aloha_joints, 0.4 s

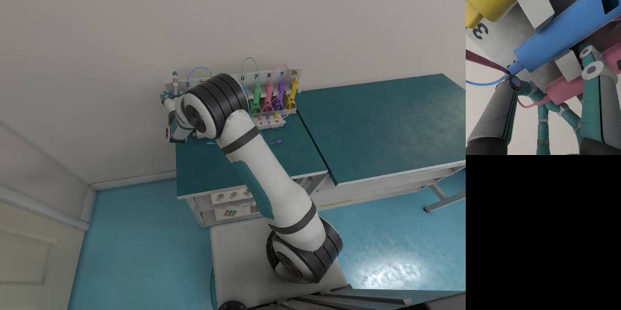R joints -33 47 97 36 -59 -112, 773 314 187, 100 5 -2, -5 100 -3, 9, tips 0 -12 132, 89 -29 145, 5 11 132, -8 10 132, -89 -29 145. Torso joints 622. Base. Head -10 56. Camera 11 175 756, 55 -10 -83, -17 -99 0
[-0.575, 0.825, 1.701, 0.621, -1.033, -1.946, 0.06, 0.000, -0.012, 0.132, 0.089, -0.029, 0.145, 0.005, 0.011, 0.132, -0.008, 0.010, 0.132, -0.089, -0.029, 0.145, 0.622, 0.000, 0.000, 0.000, -0.172, 0.973]

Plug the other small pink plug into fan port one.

[-0.575, 0.842, 1.703, 0.616, -1.038, -1.940, 0.00, 0.000, 0.000, 0.122, 0.089, -0.029, 0.145, 0.004, -0.001, 0.124, 0.001, 0.000, 0.122, -0.089, -0.029, 0.145, 0.621, 0.000, 0.000, 0.000, -0.172, 0.973]
